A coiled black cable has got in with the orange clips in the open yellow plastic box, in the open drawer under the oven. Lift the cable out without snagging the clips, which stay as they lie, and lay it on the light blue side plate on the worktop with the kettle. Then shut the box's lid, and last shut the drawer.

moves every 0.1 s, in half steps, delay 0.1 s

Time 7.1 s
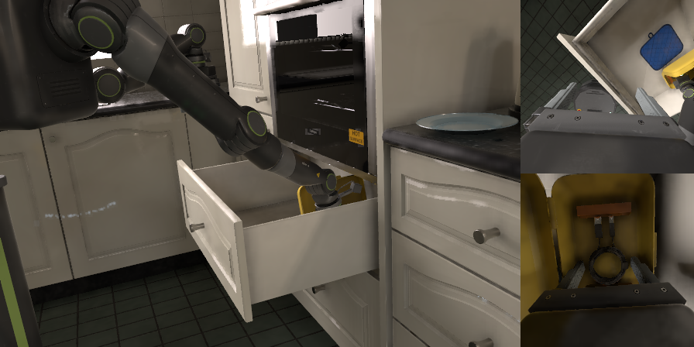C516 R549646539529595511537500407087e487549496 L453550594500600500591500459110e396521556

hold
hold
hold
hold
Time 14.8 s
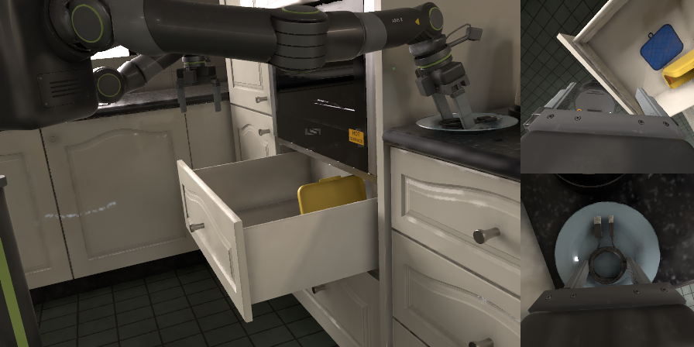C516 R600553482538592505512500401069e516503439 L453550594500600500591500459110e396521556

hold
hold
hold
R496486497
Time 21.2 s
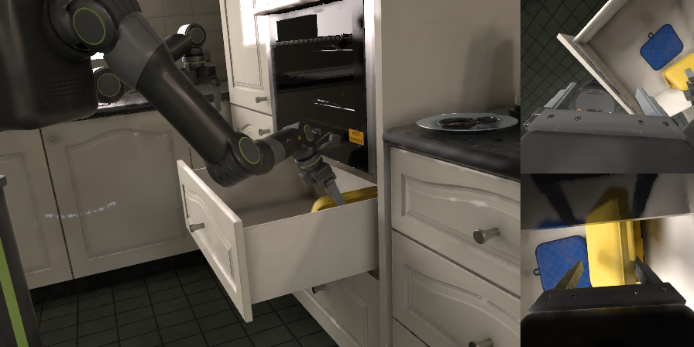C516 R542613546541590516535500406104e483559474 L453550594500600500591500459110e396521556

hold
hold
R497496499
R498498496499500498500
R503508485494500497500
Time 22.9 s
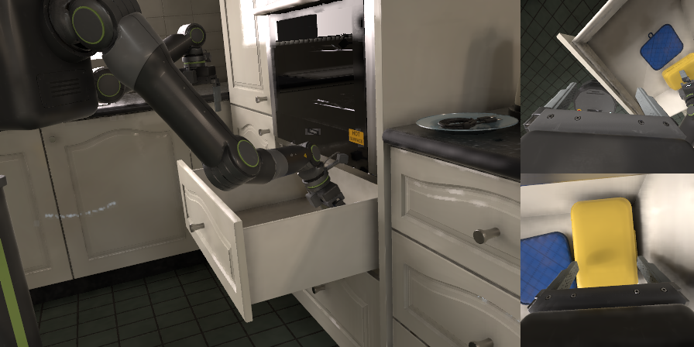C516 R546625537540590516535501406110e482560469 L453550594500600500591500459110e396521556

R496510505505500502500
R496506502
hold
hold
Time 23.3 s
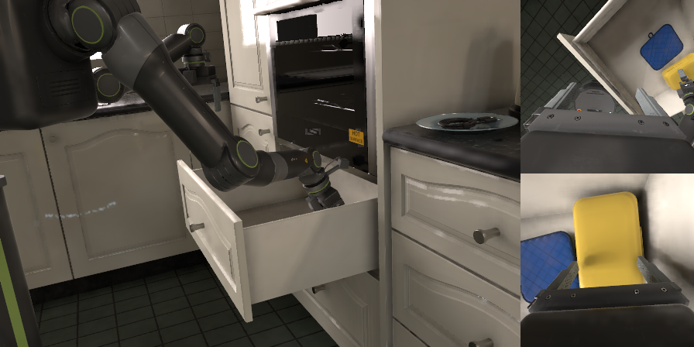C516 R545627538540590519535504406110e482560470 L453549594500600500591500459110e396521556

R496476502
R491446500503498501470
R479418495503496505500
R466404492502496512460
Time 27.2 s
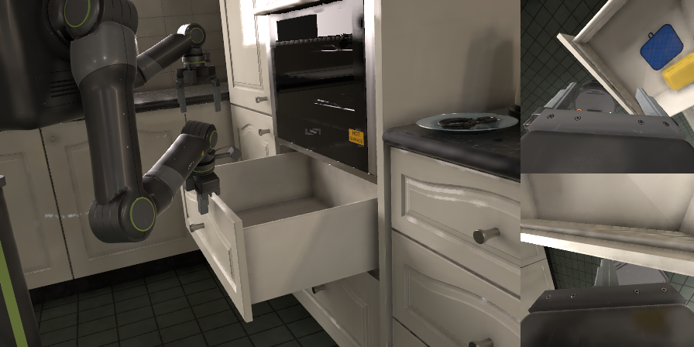C516 R459602521490594534546534418000e438571438 L453550594500600500591500459110e396521556

R547498520504508486500
R566498528505512481500
R586498535507516476500
R597498540507518471500
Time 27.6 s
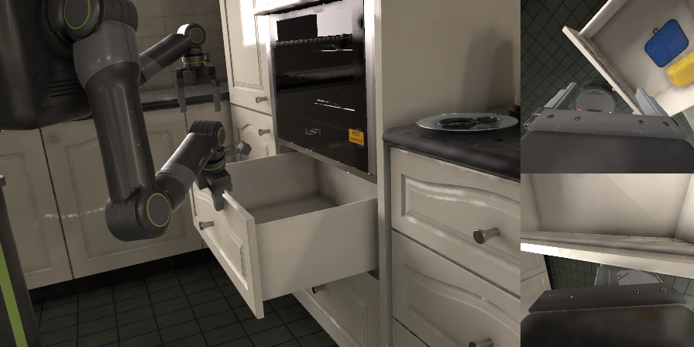C516 R472602526504593537543531415000e446571441 L453550594500600500591500459110e396521556

R602498540507518471500
R601498538507518471500
R601496538507518471500
R598496537507518471500
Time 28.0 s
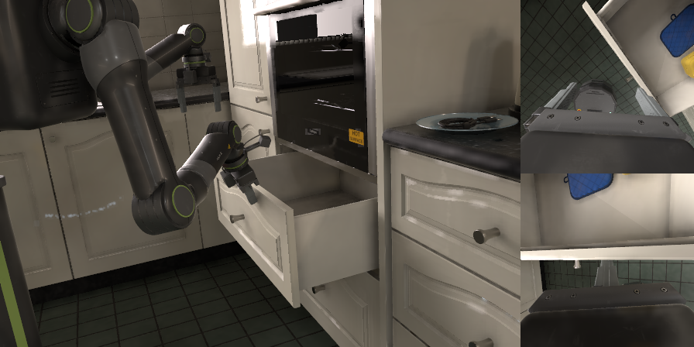C516 R494603535529588539537527411000e455570447 L453550594500600500591500459110e396521556

R598496537509518470500
R598496537509518470500
R597494535507518471500
R592494534506518474500
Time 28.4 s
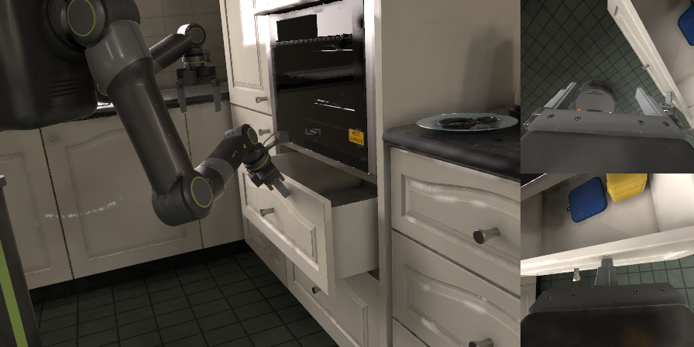C516 R517603543552576538530524408000e462569456 L453550594500600500591500459110e396521556

R584494531505516477500
R575494527504508486500
R565494523502502495500
R556496519
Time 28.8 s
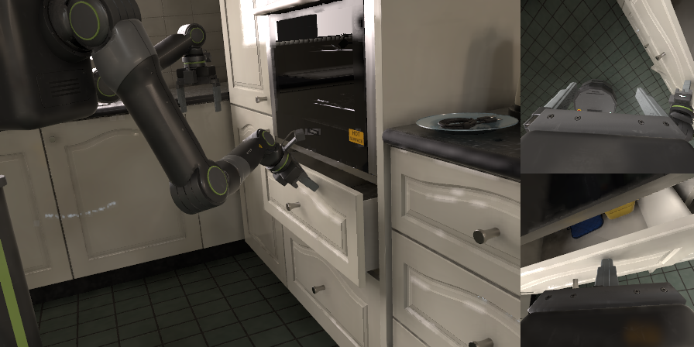C516 R533602549565567535525524406000e467568463 L453550594500600500591500459110e396521556

R544498517
R529498511
R520498507
R516498505
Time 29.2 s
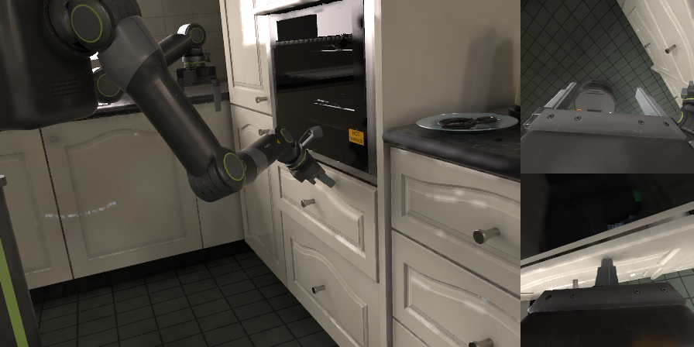C516 R544602554566567535525523406000e475564469 L453550594500600500591500459110e396521556

R514498504
R506496503
hold
hold
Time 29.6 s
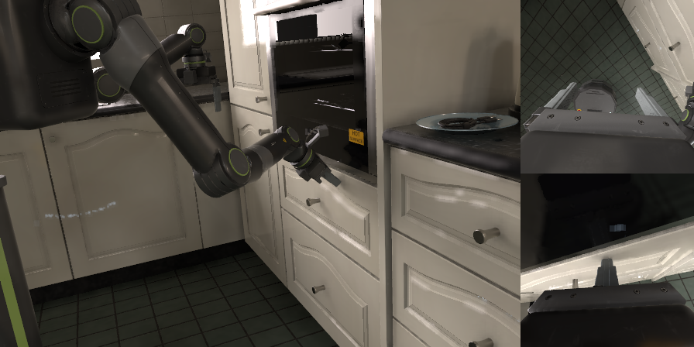C516 R547602555566567535526523406000e477563470 L453550594500600500591500459110e396521556

hold
hold
R477498492
R456496483500500500540
R436488476500500500540
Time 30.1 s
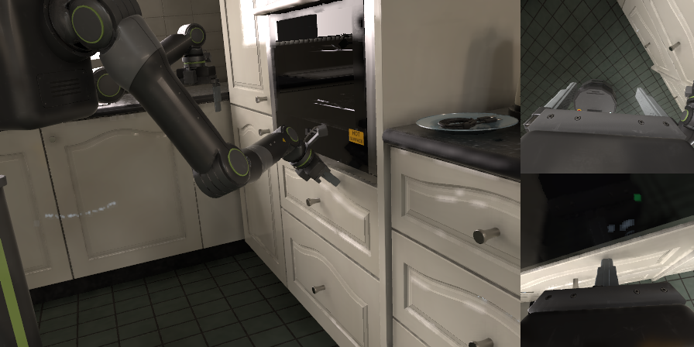C516 R544602553566567534525523406000e474564468 L453550594500600500591500459110e396521556

R424480471500500500540
R422476470500500500540
R427476472500500500540
R444482478500500500540
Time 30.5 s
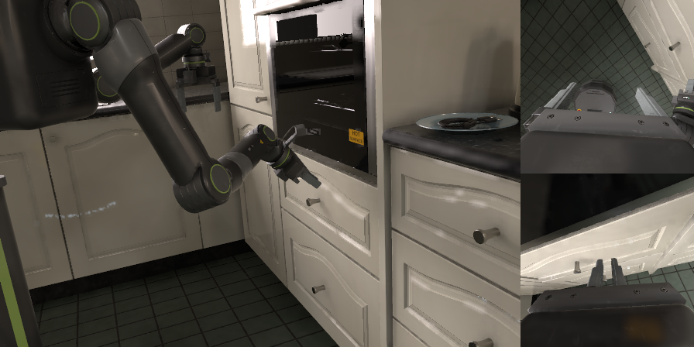C516 R528598547566567535526524406029e463569460 L453550594500600500591500459110e396521556

R462488485500500500540
R480492493500500500540
R494496497500500500540
R497498499500500500531
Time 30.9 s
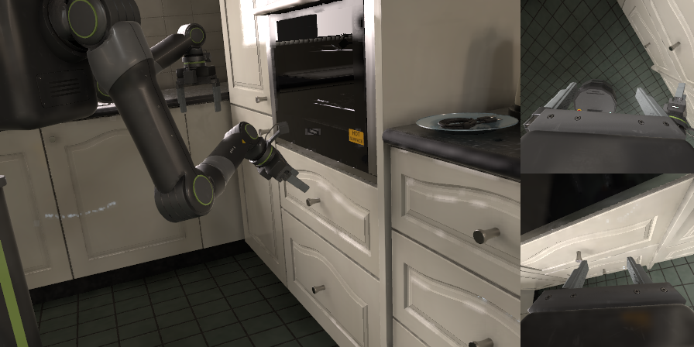C516 R521596545565567535525524406087e459570458 L453550594500600500591500459110e396521556

hold
hold
hold
hold
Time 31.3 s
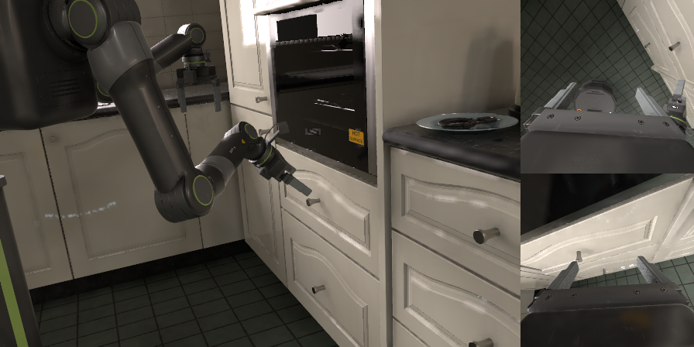C516 R521596545565567535525524406110e459570458 L453550594500600500591500459110e396521556

hold
hold
hold
hold
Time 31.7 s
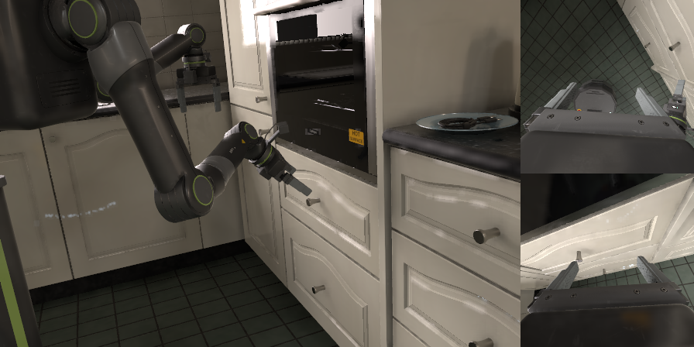C516 R521596545565567535525524406110e459570458 L453550594500600500591500459110e396521556

hold
hold
hold
hold
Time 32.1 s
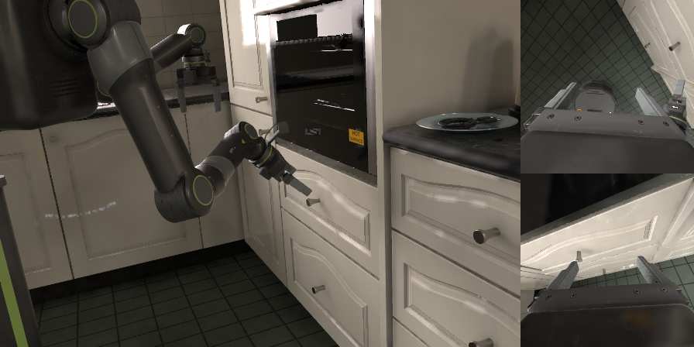C516 R521596545565567535525524406110e459570458 L453550594500600500591500459110e396521556

done
